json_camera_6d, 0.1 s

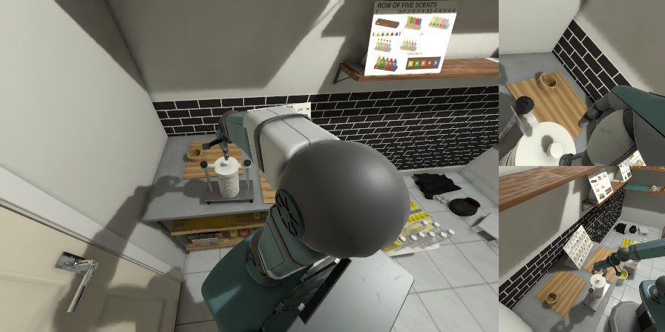R -102 -56 677, -2 65 76, -35 -72 60, 28, tips 15 17 124, 15 77 125, 6 44 74. Base. Head -39 49. Camera 1598, 0 -66 -75
{"arm": {"position": [-0.102, -0.056, 0.677], "rotation": [-0.938, 0.251, -0.239, -0.346, -0.720, 0.602], "gripper": 0.028, "thumb": [0.015, 0.017, 0.124], "index": [0.015, 0.077, 0.125], "middle": [0.006, 0.044, 0.074]}, "base": [0.000, 0.000, 0.000], "head": [-0.688, 0.849]}

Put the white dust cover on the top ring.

{"arm": {"position": [-0.099, -0.074, 0.645], "rotation": [-0.938, 0.250, -0.239, -0.346, -0.702, 0.623], "gripper": 0.029, "thumb": [0.015, 0.017, 0.124], "index": [0.015, 0.077, 0.126], "middle": [0.007, 0.044, 0.074]}, "base": [0.000, 0.000, 0.000], "head": [-0.687, 0.849]}
